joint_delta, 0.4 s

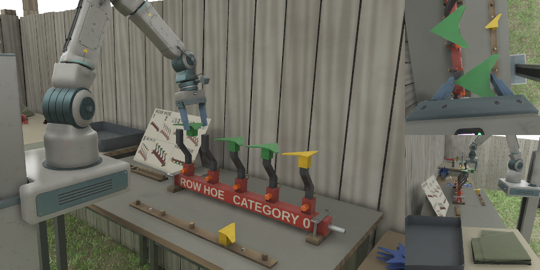R joints -22 20 -34 120 -5 41 84, 473 -110 311, 1 -25 -97, -100 1 -1, 84. Torso joints 612. Base. Camera -464 -930 552, 75 63 -22, 65 -76 2

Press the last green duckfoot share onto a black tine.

R521525507440514531479490
